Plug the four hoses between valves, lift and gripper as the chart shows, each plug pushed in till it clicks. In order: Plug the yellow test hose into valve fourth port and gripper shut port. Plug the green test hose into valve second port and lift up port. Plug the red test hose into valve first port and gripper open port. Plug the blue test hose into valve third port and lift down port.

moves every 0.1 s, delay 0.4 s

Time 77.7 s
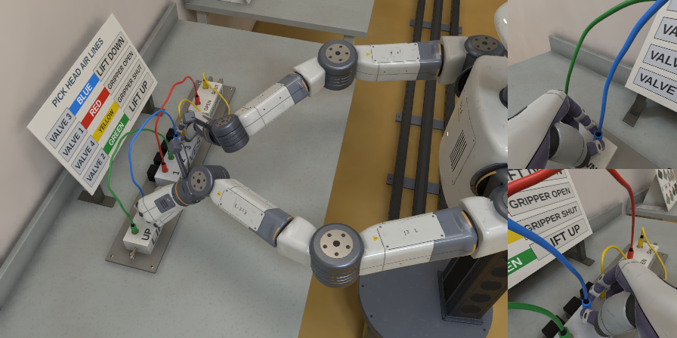C553 R454758471434575500493494600000t516537624i519559626m507545563r490543556l478542551e556712490 L439758419460577550577500563001t516464624i516442626m507455563r490457556l478459551e543715360

R498512501e500511497 L499513502
Re500507498 L500513502
hold
R497510500
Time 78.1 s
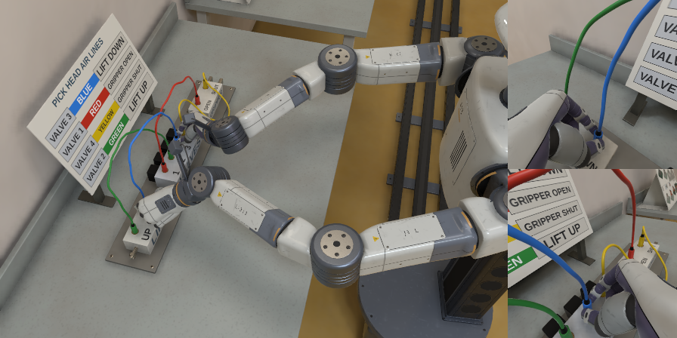C553 R454759471434575500493494600000t515537624i516559625m507545563r490543556l478542551e556715489 L439759419459577550577500564000t516463624i516442626m507455563r489457556l478459551e543716360

hold
hold
hold
R497511500 L498513502
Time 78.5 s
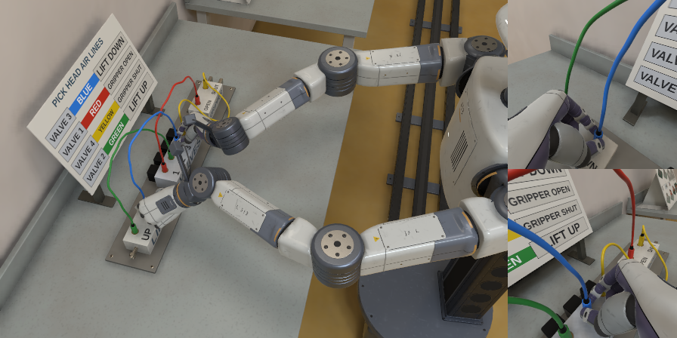C553 R454759471433575500493494600000t516537624i516559625m507545562r490543556l478542551e556717489 L439759419459576550577500564000t517463624i516442626m507455562r489457556l478459551e543717360

R497512500 L498515503
R497515500 L499517503
R496517500 L499520503
R496517499t501532484 L498520503
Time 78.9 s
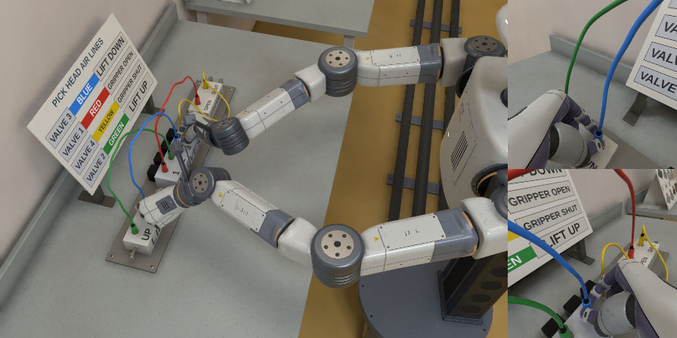C553 R454759471433575500493494600000t516537624i516559625m507545562r490543556l478542551e556717489 L439759419459576550577500564000t517463624i516442626m507455562r489457556l478459551e543717360

Rt502533483 Li507536480
hold
R496513500
hold
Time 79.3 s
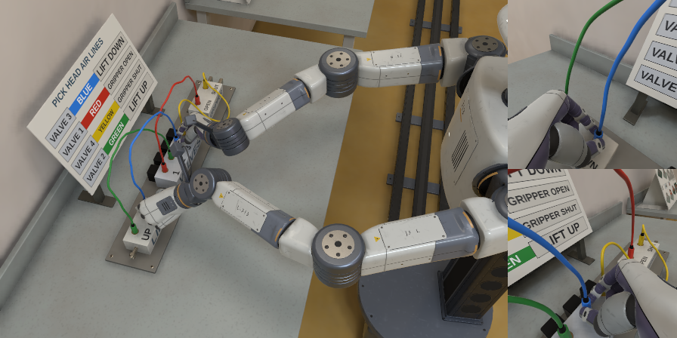C553 R454760471433574500493493600000t518537624i516559625m507545562r490543556l478542551e557718489 L439760419459576550577500564000t517463624i516441626m507455562r489457556l478459551e543717360

R497510500t501519493i504481493 L499512502t501481492i503521491
R499504501t500502500i500498500 L499506501t500498500i500502500e500497499
R500500501t500498500i499502500 L499502500t500502500i500498500e500495498
Rt499497499i498503499 Lt500504500i500497500e501497498
R504499500t499491499i499508499m500500502r500499502l500499501 L503500497t500508500i500492499m500500502r500501502l500501501
